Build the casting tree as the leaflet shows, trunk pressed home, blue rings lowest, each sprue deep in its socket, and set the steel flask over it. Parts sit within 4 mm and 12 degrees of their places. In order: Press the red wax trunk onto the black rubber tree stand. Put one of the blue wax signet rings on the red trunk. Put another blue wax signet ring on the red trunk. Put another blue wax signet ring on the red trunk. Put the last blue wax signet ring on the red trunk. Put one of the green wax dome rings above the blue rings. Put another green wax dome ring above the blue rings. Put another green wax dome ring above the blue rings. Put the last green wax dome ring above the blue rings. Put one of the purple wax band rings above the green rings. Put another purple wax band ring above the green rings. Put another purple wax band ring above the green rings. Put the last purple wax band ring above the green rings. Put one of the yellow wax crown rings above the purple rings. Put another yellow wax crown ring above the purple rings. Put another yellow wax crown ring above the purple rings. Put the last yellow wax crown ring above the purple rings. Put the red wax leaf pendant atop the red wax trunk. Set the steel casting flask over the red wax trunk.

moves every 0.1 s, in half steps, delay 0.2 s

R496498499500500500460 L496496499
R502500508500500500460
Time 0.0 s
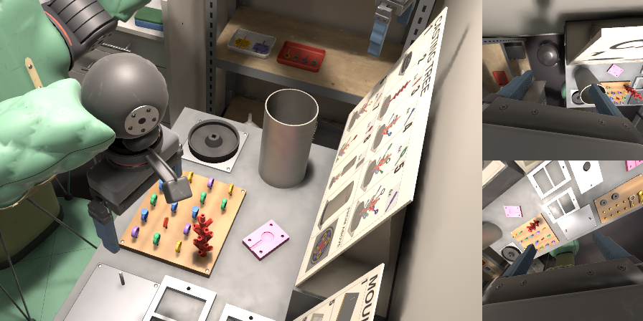C550 R473651354500600500441500419110e362616298 L573647451500600500441500419110e521617564

R510506518500500500460
R525524540500500500460 L498498501
R540546563500500500460e569498514
R552568578500500500472e586500519
R557586589e599506522
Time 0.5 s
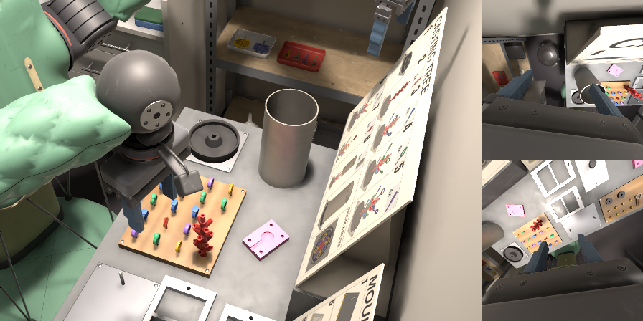C550 R479657361500600500441500419037e370616300 L573647451500600500441500419110e521617564

R552592580e596516520
R542594569501500497500e587522517
R526578544
R511556522
R501530504
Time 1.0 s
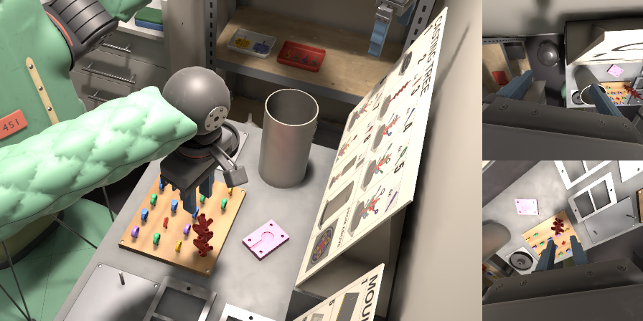C550 R491680380500600500441500419030e390618305 L574647451500600500441500419110e521617564

hold
hold
hold
hold
hold
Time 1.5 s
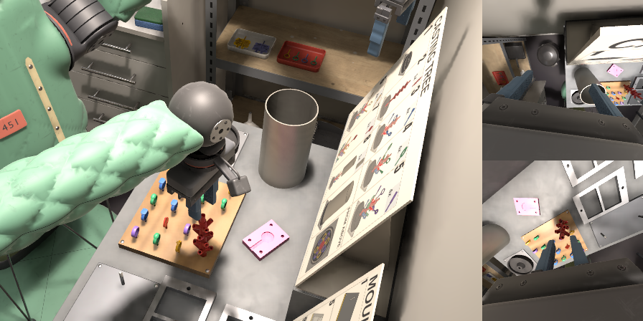C550 R492684381500600500441500419030e391620304 L573647451500600500441500419110e521617564

hold
R493496498
R493494498
hold
hold
hold
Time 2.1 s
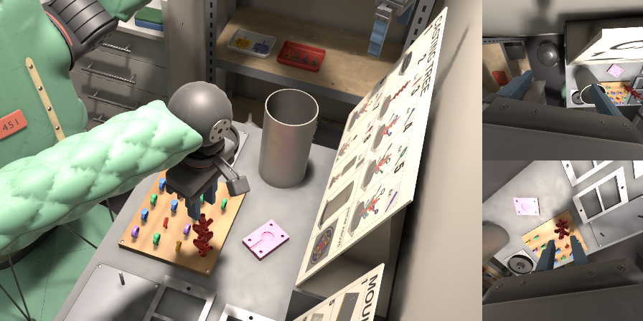C550 R491683380500600500441500419030e391620304 L573647451500600500441500419110e521617564

R498506501
R498516501
R498530501e516514499
R498536501
R498532501
R497524499
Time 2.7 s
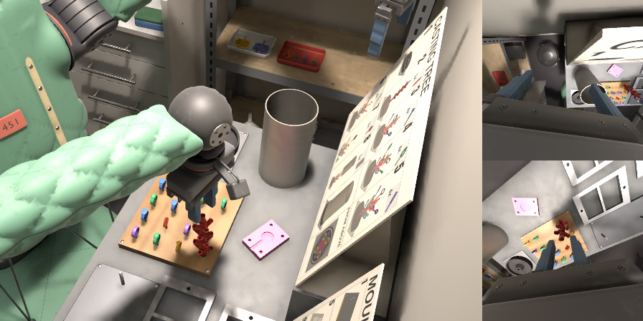C550 R491688381500600500441500419030e392621303 L573647451500600500441500419110e521617564

R497510499
R496502501500500500477
hold
hold
R497496499
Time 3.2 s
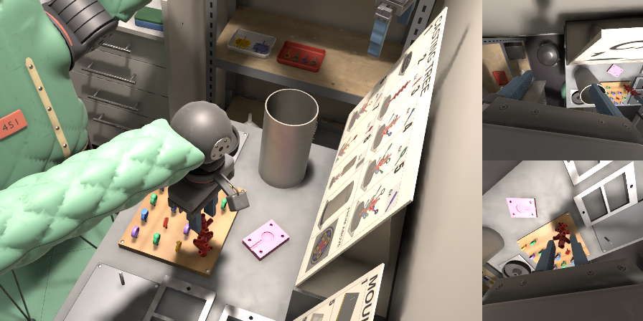C550 R491693381500600500441500419018e393623303 L573647451500600500441500419110e521617564

R497494499
R497484499500500500497
R498472501500500500504
R498458507500498500500
R498448520500494500500e511480515
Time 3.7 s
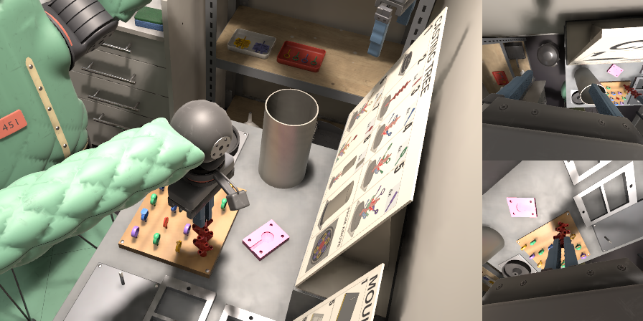C550 R491691381500600500441500419008e392622303 L573647451500600500441500419110e521617564

R500444552500482500500e530474528
R501446585500470500500e552476538
R503456612500462500500e569482548
R503468625500458500500e580484555
R503482631500458500500e587492559
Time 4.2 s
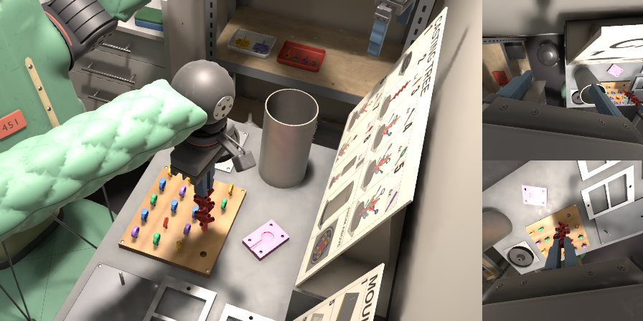C550 R492678394500600500454500411008e400615311 L573647451500600500441500419110e521617564

R504490635502456499500e593496563
R504498633502456499500e594502567
R503502631502458499500e592504572
R502508627500460500500
R501514617500464500500
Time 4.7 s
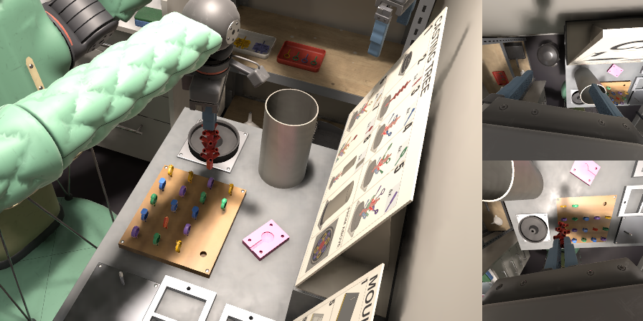C550 R494676428500600500492500400008e421612329 L573647451500600500441500419110e521617564

R499522592502472499500
R499526559501486497500e547518538
R498526528501494497500e529514520
R497524509e519514509
R497516499e513516500
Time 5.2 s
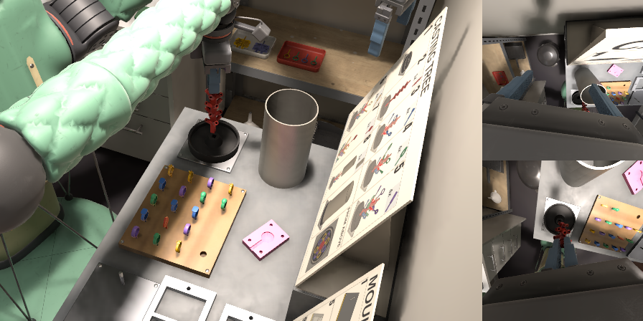C550 R494681452500600500515500401008e435614341 L573647451500600500441500419110e521617564

hold
hold
hold
hold
R496500499
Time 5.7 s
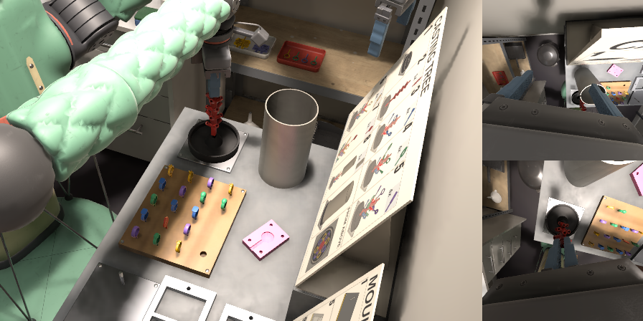C550 R495684452500600500516500401008e436614341 L573647451500600500441500419110e521617564

R498504501
R498506501
R498508501
R496508499
R496508499
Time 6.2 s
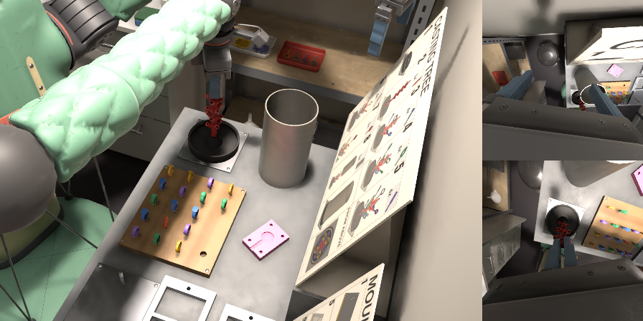C550 R495686452500600500516500401008e436615341 L573647451500600500441500419110e521617564

R497508499
R498508501499502503500
R498508501
R496508501500500500500
R496510499
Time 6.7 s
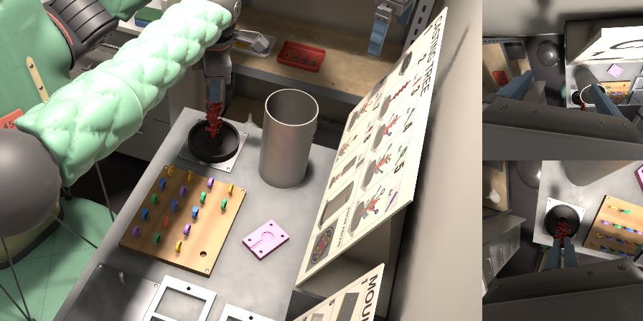C550 R495689452499600499515499401008e438617342 L573647451500600500441500419110e521617564

R496508499
R497508499
R497510499
R497514499
R497514499
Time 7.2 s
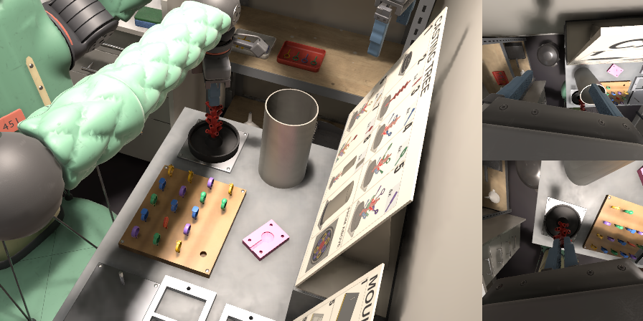C550 R494691452500600500515500401008e438618341 L573647451500600500441500419110e521617564

hold
R497512499
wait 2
R496508499
R496502499e506504505
R497498499e504500505
R497494499e506502505
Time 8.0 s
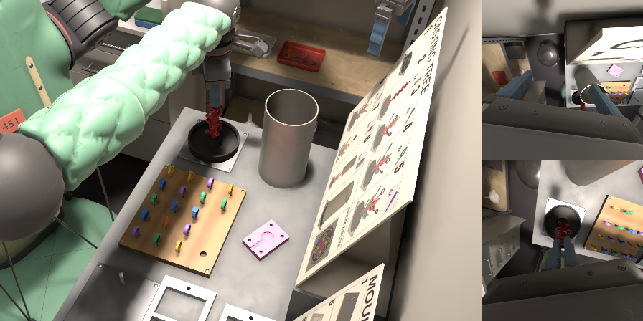C550 R495691452500600500515500401008e438618341 L573647451500600500441500419110e521617564

R496492499e508506504
hold
hold
R496496499
hold
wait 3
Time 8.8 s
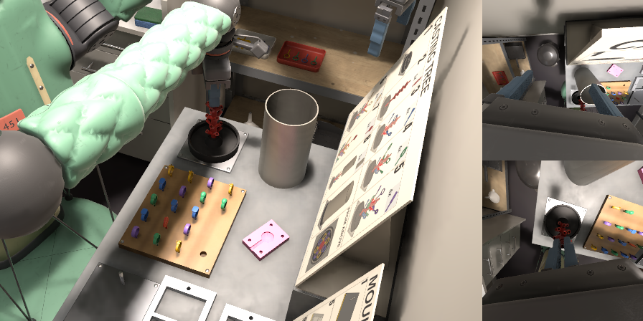C550 R495691452500600500515500401008e438617341 L573647451500600500441500419110e521617564

hold
hold
hold
R497498499500500500519
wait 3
R498494501
R496480501
R496468499
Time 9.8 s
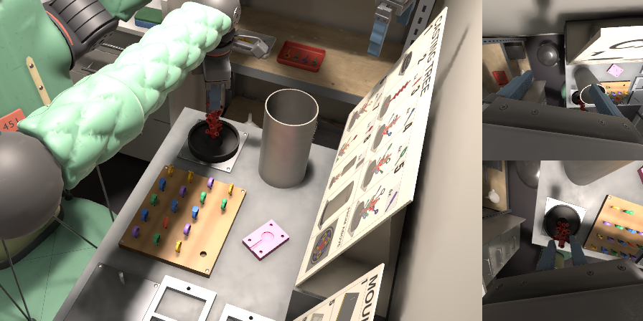C550 R495691452500600500515500401027e438617341 L573647451500600500441500419110e521617564

R493464492499502498500
R490470480499504496500
R484488457496510489500e464484471
R477506432494518481500
R470524409494526473500
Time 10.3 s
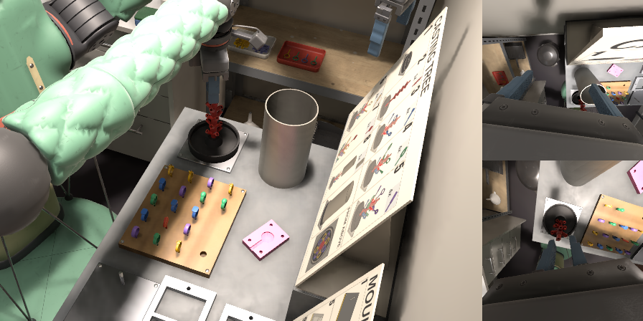C550 R493685448503600499511498401027e432613338 L573647451500600500441500419110e521617564

R467538395494532466500e418490433
R467544389495534464500e414494432
R467548389495532464500e417502434
R471554392498530465500e425518435
R475556399499528465500e434528437
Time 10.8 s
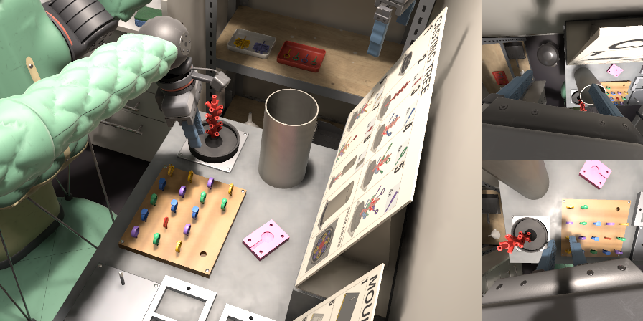C550 R486695421530595489483494402027e410610321 L573647451500600500441500419110e521617564

R482554416500522473500e454538445
R489546437500516481500e475540460
R499538465e497534476
R506524486
R505512496
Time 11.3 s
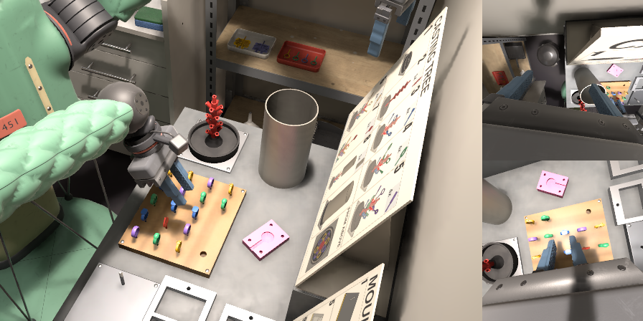C550 R483709402547587483466500406027e398617309 L573647451500600500441500419110e521617564

hold
hold
hold
R500504500
R506512498
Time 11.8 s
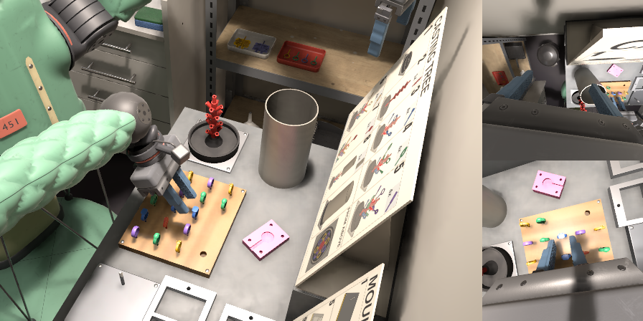C550 R484710401547587483466500406027e399618309 L573647451500600500441500419110e521617564

R511522496499500498500
R515526493
R513524494
R507516496
R502508499
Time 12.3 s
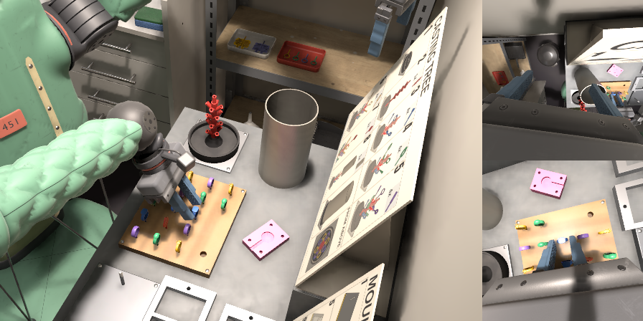C550 R487716400547586483466500406027e403622308 L573647451500600500441500419110e521617564

R498500501500500500494
hold
hold
R497498499
R497496499
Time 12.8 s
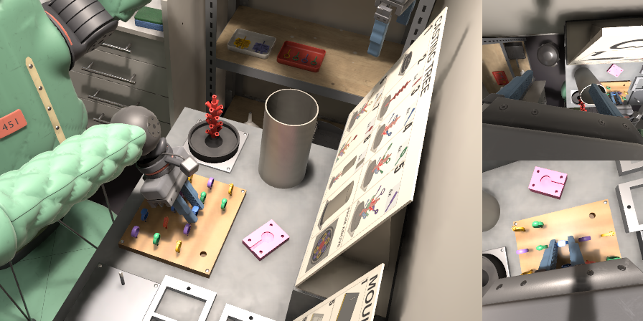C550 R488717400547586483466500406022e404622308 L573647451500600500441500419110e521617564

R497488499
R496474501502502499500e494490502
R495460506506508498500e489484504
R495450510510516499500
R494452521522534497500
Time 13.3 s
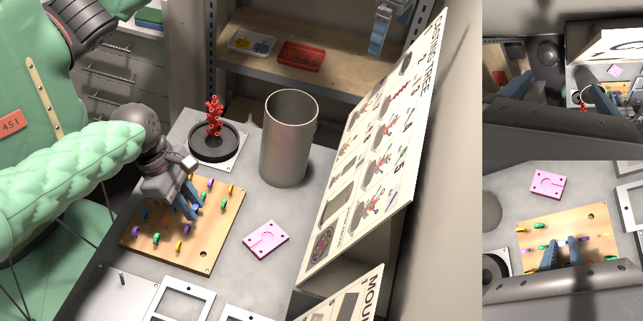C550 R488712401547587483464502407022e401620309 L573647451500600500441500419110e521617564

R494456533535552498500
R493466544543564497500e521504508
R490472549546572498500e524502511
R489478554546576500500e530504516
R488486556545576503500e534508517
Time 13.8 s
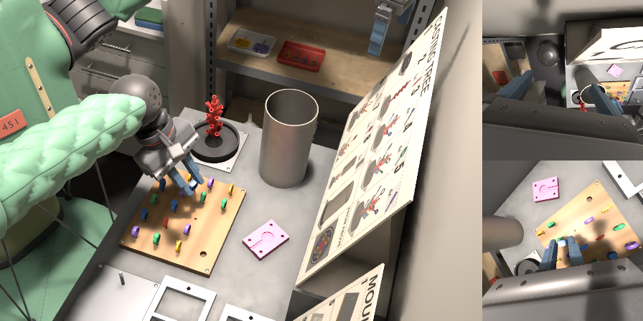C550 R486703409542590489427527438022e403618311 L573647451500600500441500419110e521617564

R489488558543576503500e538504520
R489490560543578503500e540504521
R490494562542578506500e541504525
R492496561540578506500e541504525
R492498561536578510500e540502527
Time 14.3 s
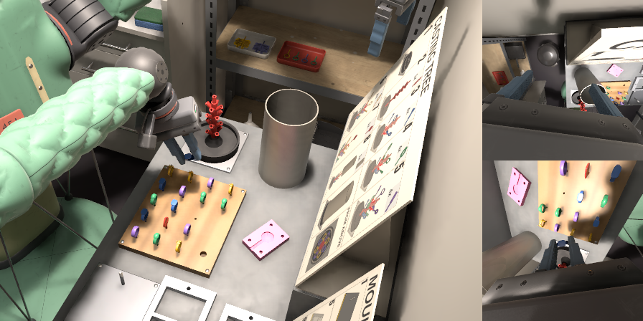C550 R484700425534594498407534511022e411617317 L573647451500600500441500419110e521617564

R494500561537580511500e541500529
R494504556535578512500e538502528
R496506556533576513500e538502528
R500512552527566513500
R505516549520552511500
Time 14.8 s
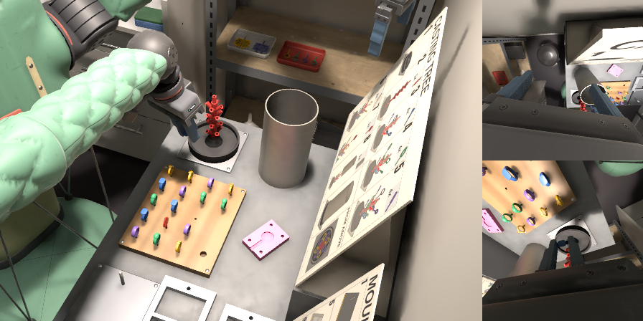C550 R483702442525596509442508581022e420614325 L573647451500600500441500419110e521617564

R511518534512530505500
R512516519504512501500
R506510506
R501502502
hold
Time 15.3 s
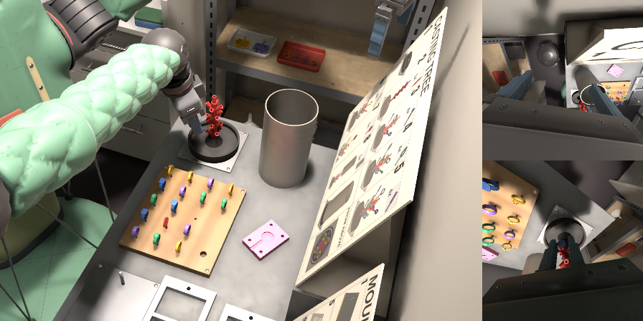C550 R486706448523597510458500591022e427615331 L573647451500600500441500419110e521617564

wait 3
R498496501
hold
R498496501
hold
hold
R497498499501498502500
hold
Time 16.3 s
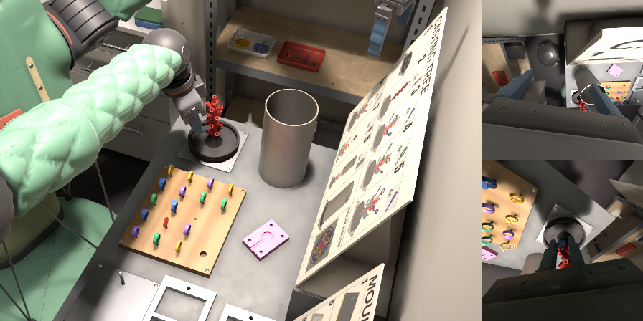C550 R486706448524597511458500591022e427615331 L573647451500600500441500419110e521617564

R500500500501498502500
R503502501
R503504503500498500500
R503506503
R503506503
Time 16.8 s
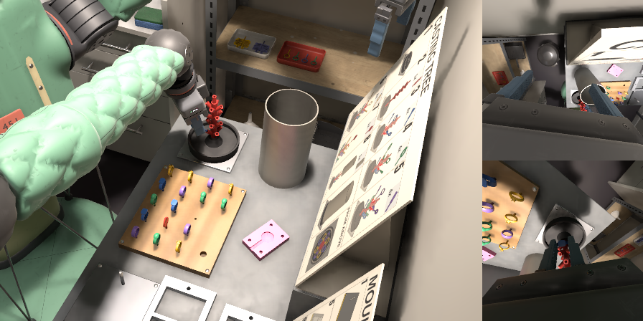C550 R487707448522597511456499590022e428617331 L573647451500600500441500419110e521617564

R503504503
R503502501
hold
hold
hold
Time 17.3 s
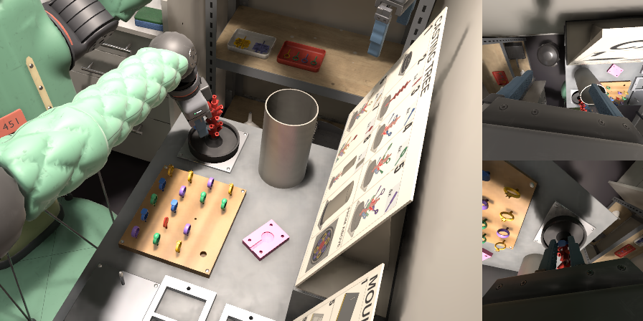C550 R488708449522597511456500590022e430618332 L573647451500600500441500419110e521617564

R496496501500500500506
hold
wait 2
R496490499
R492478496
R488462489501504504500
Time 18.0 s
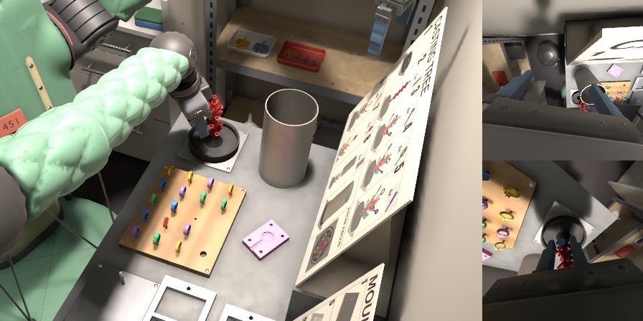C550 R488708449522597511456499590028e430617332 L573647451500600500441500419110e521617564

R481444481504510511500
R476444463506522527500e472504471
R474462443508536546500
R472486425508548560500
R474508416504550566500
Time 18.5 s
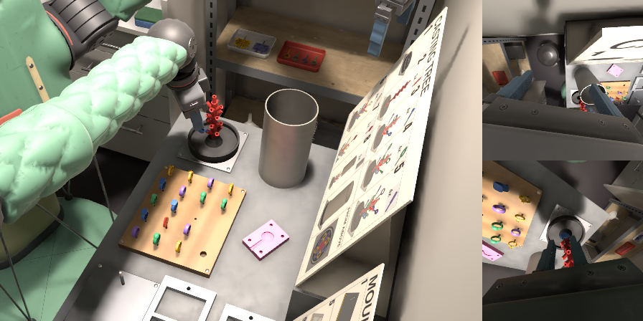C550 R484698444510599513467491594028e422617326 L573647451500600500441500419110e521617564

R475522413498552568500
R474532418492550568500
R473538427489546564500
R471542442487536552500e515532493
R474540462488522535500
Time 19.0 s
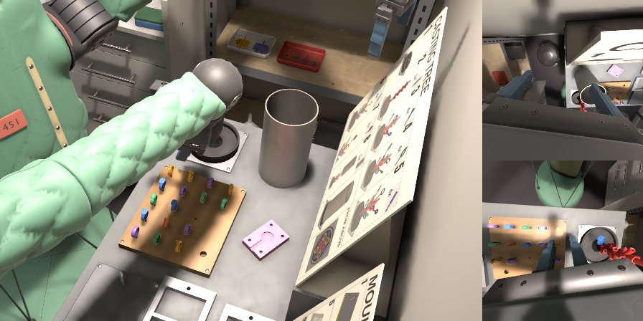C550 R478702422461590519519488597028e421627317 L573647451500600500441500419110e521617564

R478530484493510517500
R484520497
R490508501500500500500
hold
hold
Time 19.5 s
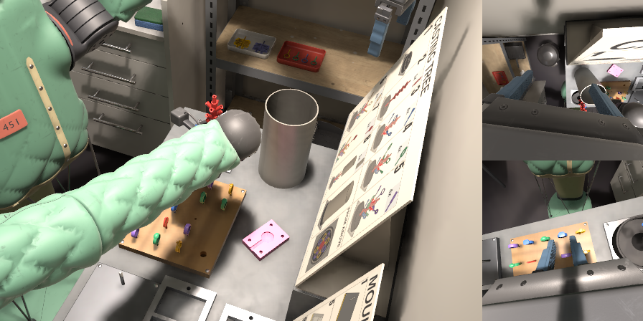C550 R474710416445581520534500594028e421630316 L573647451500600500441500419110e521617564

hold
R494504502
R489510504
R483520505
R479524507
R480522504
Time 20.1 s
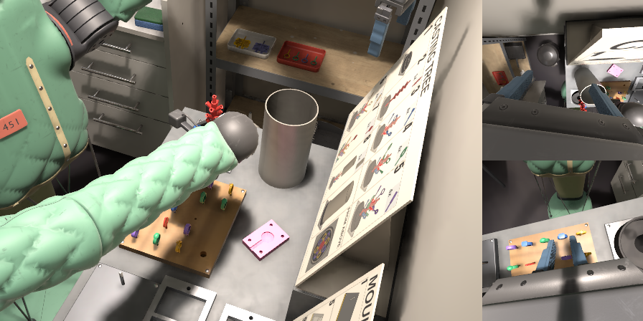C550 R472712417445581520534500594028e422631315 L573647451500600500441500419110e521617564

R484516503
hold
R496500501500500500493
hold
hold
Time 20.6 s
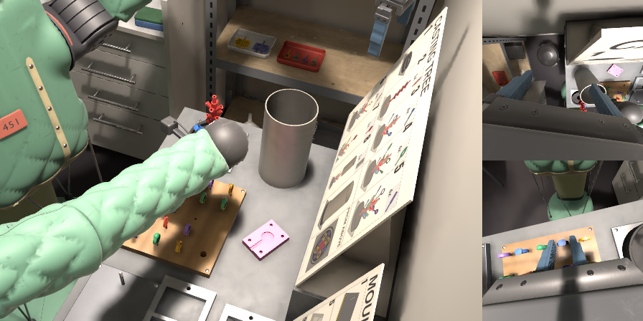C550 R469717417445581520534500594028e422633315 L573647451500600500441500419110e521617564

hold
R497496499
R497486499
R496472501
R496458508497502499500
R493450519492506494500e498460520
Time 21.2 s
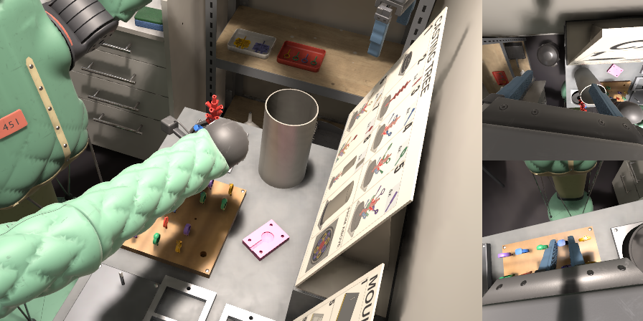C550 R469715417445581520534500594022e421632315 L573647451500600500441500419110e521617564

R490446547479518486500e498420547
R488450577468528477500
R492460601461536470500
R503470612460542464500
R524484612463546461500
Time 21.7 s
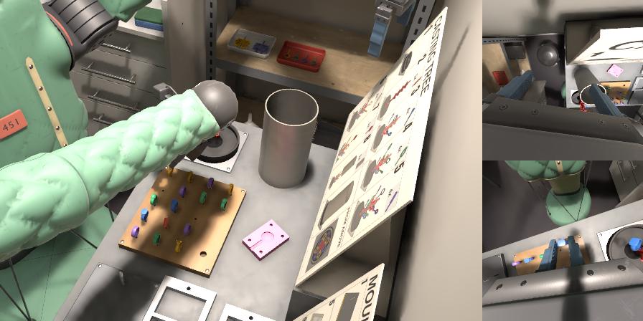C550 R468704429457590513548511587022e420608331 L573647451500600500441500419110e521617564

R544492608466548458500e511380683
R565500595472548456500
R577504579476544457500
R577510553483534465500
R567516534488524474500
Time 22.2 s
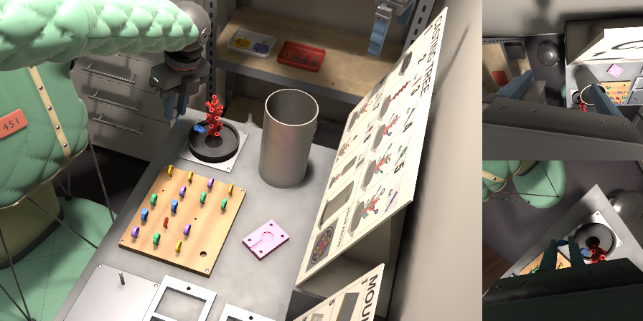C550 R478701457493600493583510556022e420578376 L573647451500600500441500419110e521617564

R544518505496512487500
R522516491500504494500
R507508487
hold
hold
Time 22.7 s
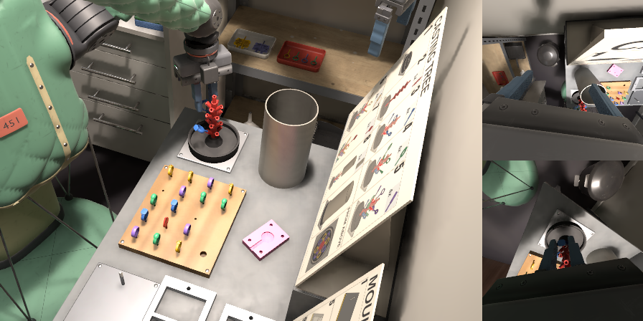C550 R491706461506599486591500542022e422576390 L573647451500600500441500419110e521616563

hold
hold
hold
R497498497
R494498495501500502500
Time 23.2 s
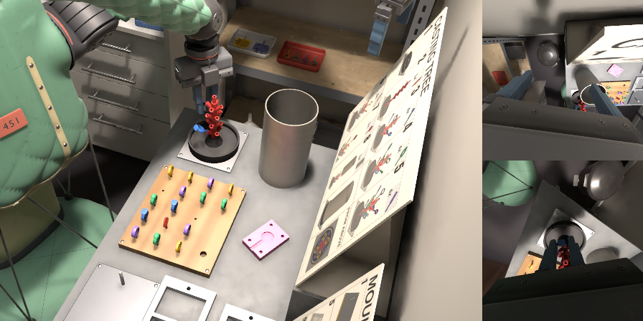C550 R491706462507599486591500542022e422576391 L573647451500600500441500419110e521617564

R496500495
R498504494501502502500
R500506494
R500506494
R500504492
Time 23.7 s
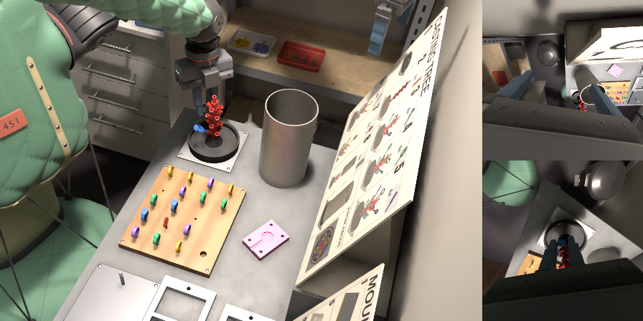C550 R491707460505599486591501542022e423577389 L573647451500600500441500419110e521617564

R500504494
R500502494
hold
hold
hold
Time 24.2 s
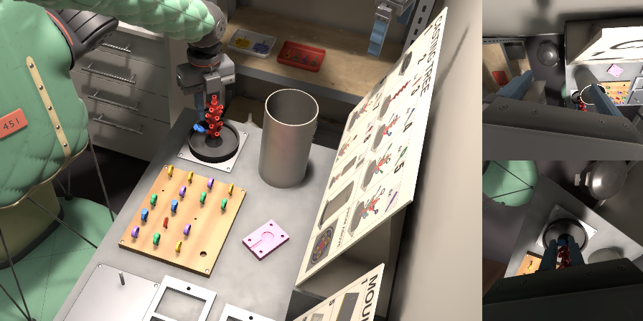C550 R492709459505599487591501542022e424577389 L573647451500600500441500419110e521617563

R496496501500500500506
hold
hold
R497498499
hold
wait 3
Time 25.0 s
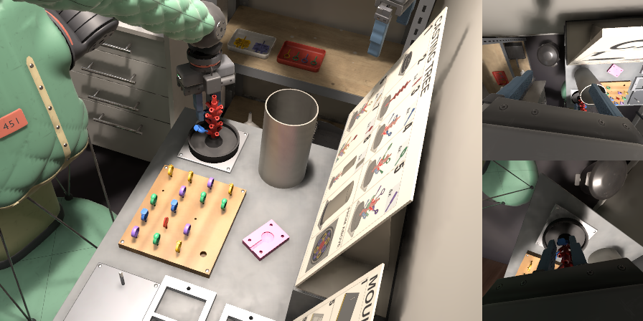C550 R491709459505599487591501542028e424577389 L573647451500600500441500419110e521617563

R498490501
R497476503
R488460502501498502500
R474444496501494504500
R447442479506486513500
R417452455512476524500
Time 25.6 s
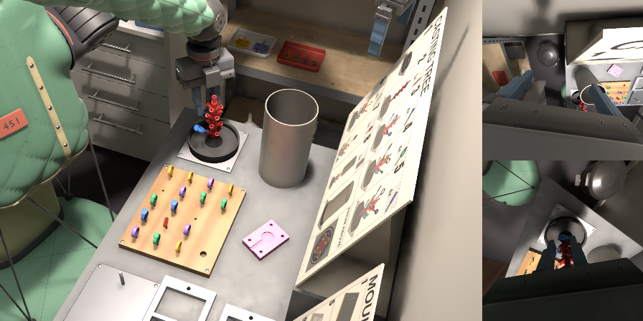C550 R489702459504599487590502543028e420575386 L573647451500600500441500419110e521617563

R400468428518468532500
R399482410523462535500
R413494395526460536500
R437504384527460533500
R463512375529462533500
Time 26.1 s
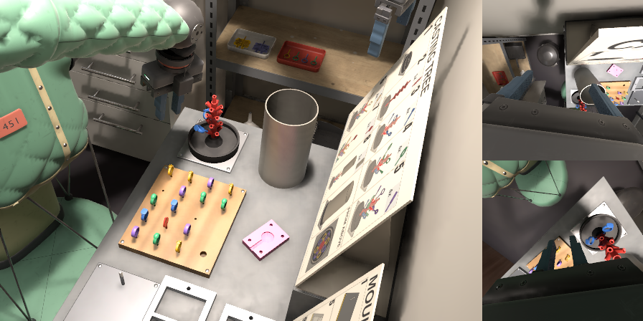C550 R467694440480598501572514568028e411587347 L573647451500600500441500419110e521617563

R488518374531464532500e488624368
R509526374532464530500
R523532378534466527500
R526542394528472523500
R516546417519480515500
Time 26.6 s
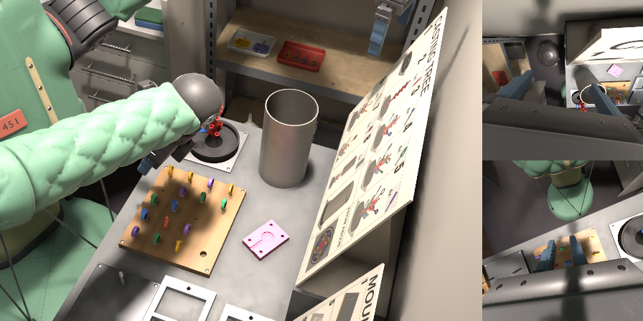C550 R466700409453587516543507590028e406618313 L573647451500600500441500419110e521617564

R502542453511490507500
R488534483505496503500
R485524498
hold
hold
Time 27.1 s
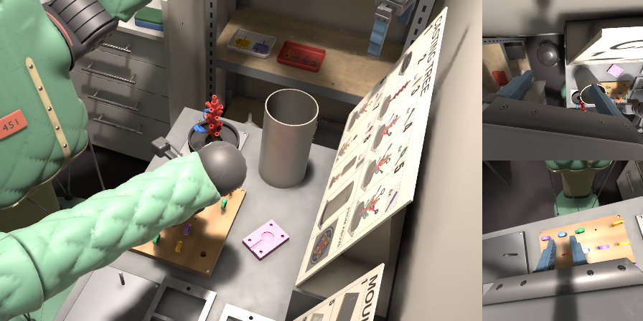C550 R467710397445581520534500594028e406631305 L573647451500600500441500419110e521617565

hold
R497498499
R494502500
R490506503
R485514505e509508501
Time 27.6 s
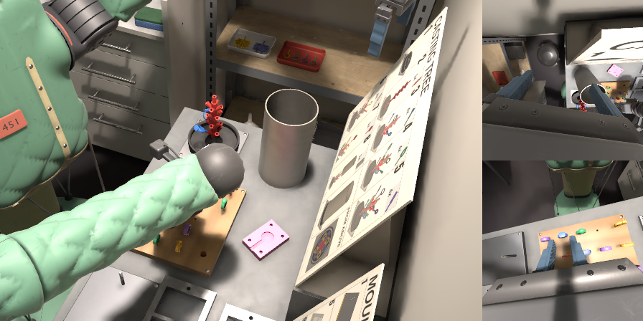C550 R467711397445581520534500594028e406631305 L573647451500600500441500419110e521617564

R481522506e508510500
R479524507
R481520506
R489512504
hold
